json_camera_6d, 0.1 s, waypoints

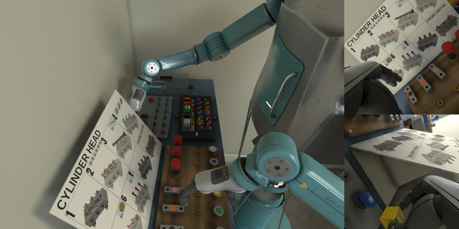R -178 14 874, -46 63 62, -15 64 -75, 13, tips 15 26 124, 16 63 126, 7 44 68. L 91 212 525, 3 77 64, 100 3 -8, 96, tips 15 12 123, 21 -106 124, 4 -106 125. Base. Camera 647, 0 -77 -64
{"right": {"position": [-0.178, 0.014, 0.874], "rotation": [0.873, 0.445, 0.200, -0.152, 0.638, -0.755], "gripper": 0.013, "thumb": [0.015, 0.026, 0.124], "index": [0.016, 0.063, 0.126], "middle": [0.007, 0.044, 0.068]}, "left": {"position": [0.091, 0.212, 0.525], "rotation": [0.079, -0.641, 0.763, 0.996, 0.027, -0.081], "gripper": 0.096, "thumb": [0.015, 0.012, 0.123], "index": [0.021, -0.106, 0.124], "middle": [0.004, -0.106, 0.125]}, "base": [0.000, 0.000, 0.000]}

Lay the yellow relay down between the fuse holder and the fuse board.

{"right": {"position": [-0.128, -0.008, 0.869], "rotation": [0.808, 0.589, 0.019, -0.413, 0.589, -0.694], "gripper": 0.000, "thumb": [0.016, 0.042, 0.120], "index": [0.018, 0.049, 0.121], "middle": [0.007, 0.044, 0.066]}, "left": {"position": [0.091, 0.211, 0.525], "rotation": [0.079, -0.644, 0.761, 0.997, 0.032, -0.076], "gripper": 0.096, "thumb": [0.015, 0.012, 0.123], "index": [0.021, -0.106, 0.124], "middle": [0.004, -0.106, 0.125]}, "base": [0.000, -0.001, 0.000]}
